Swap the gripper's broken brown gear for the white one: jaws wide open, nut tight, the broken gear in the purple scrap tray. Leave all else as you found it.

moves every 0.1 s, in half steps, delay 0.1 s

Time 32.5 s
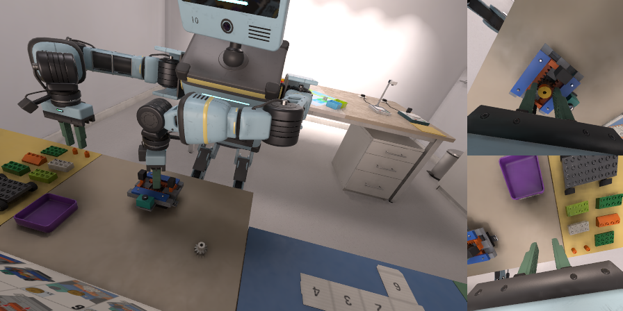C532 R400599385500600500402500518028e363551453 L461614374500600499516500401031e538550370

L500500500500606500500e500502500
L500500500500606500500
L500500500499606502500
L500500500499608502500
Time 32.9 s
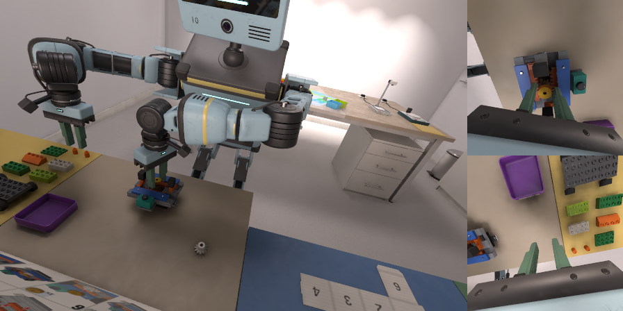C532 R400599385500600500402500518028e363551453 L461614374500600500449500414031e537551370

L500500500500608500500
L500500500500608500500
L500500500500608500500
L500500500500608500500
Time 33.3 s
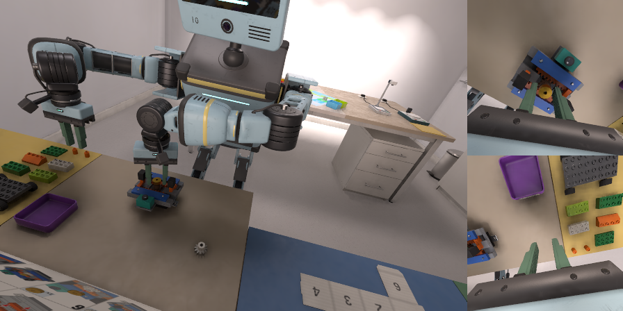C532 R400599385500600500402500518028e363551453 L461614374500600500401500487031e538553370

L500500500500606500500e497500501
L500500500500608500500
L500500500499600502500
L500500500499562502500
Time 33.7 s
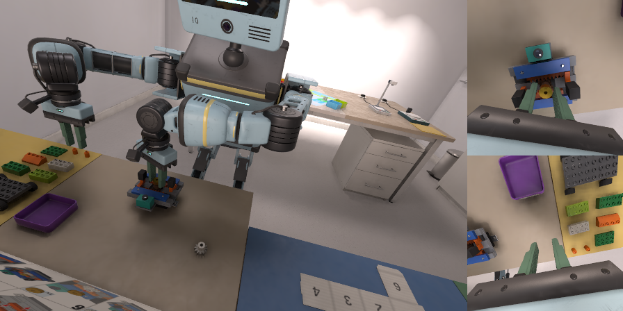C532 R400599385500600500402500518028e363552453 L461614374500600500423500563031e538553370

hold
hold
L500500500500500500469
hold
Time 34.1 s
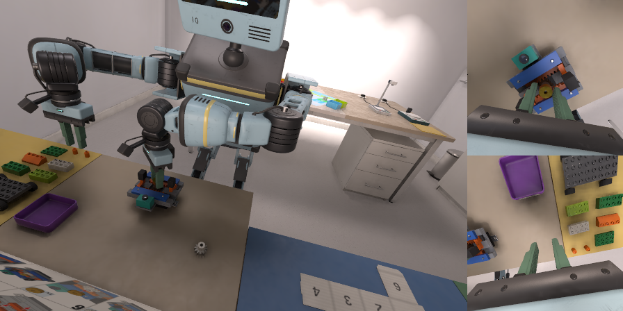C532 R400599385500600500402500518028e363552453 L461614374500600500443500582031e538554370

hold
hold
hold
hold
L501500498501454498500
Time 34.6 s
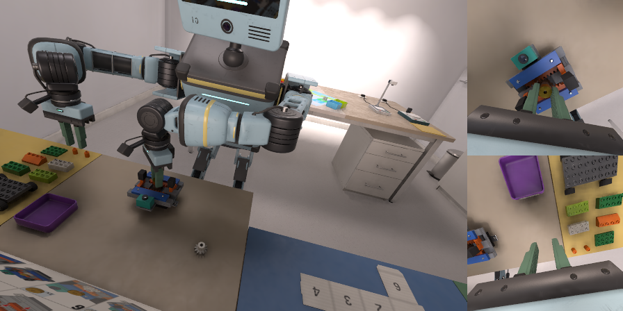C532 R400599385500600500402500518028e363552453 L461614374499600500443500582023e538554370

L501500498501410498500
L501500498501394498500e502490501
L501500498501392498500
L501500498501390498500
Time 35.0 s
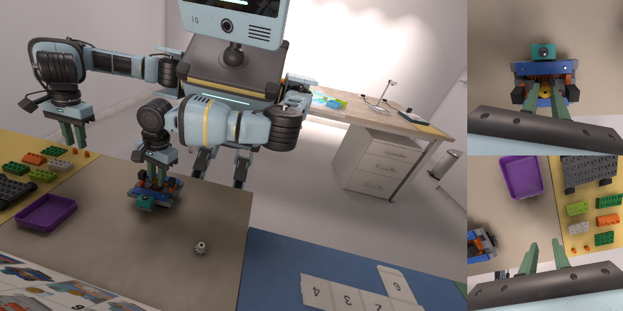C532 R400599385500600500402500518028e363551453 L461614374500600500410500543023e538553370

L501500498501390498500
L501500498499392497500
L501500498499392497500
L501500498501392498500
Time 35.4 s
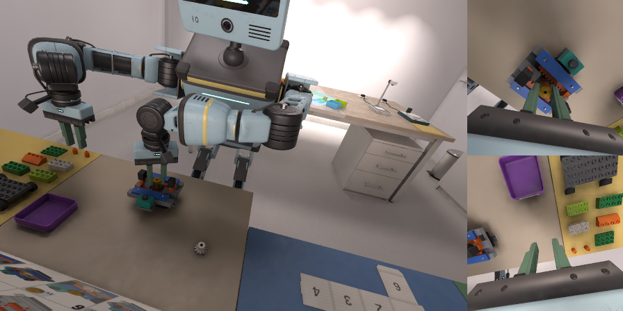C532 R400599385500600500402500518028e363551453 L460614374500600500411500455023e538552370

L501500498501390498500
L503500499501392498500e500490500
L503500499501392498500
L503500499501392498500
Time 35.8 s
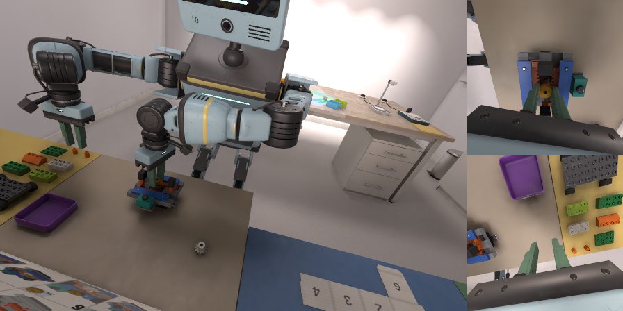C532 R400599385500600500402500518028e363551453 L460613374499600500470500404023e538551370

L503500499501392498500
L503500499501390498500
L503500499501392498500
L503500499501392498500e496490502
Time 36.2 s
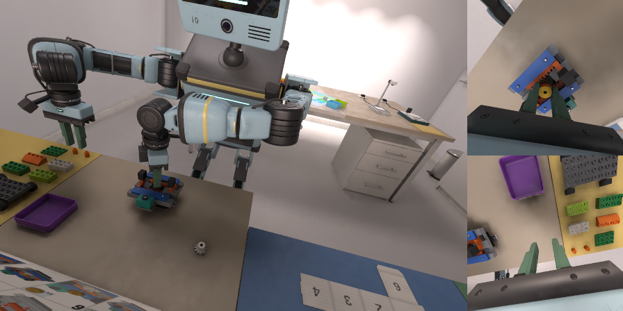C532 R400599385500600500402500518028e363551453 L460613374499600499548500413023e538550370

L503500499503390499500
L503500499503390499500
L503500499503392499500
L502500501501392498500e498484503
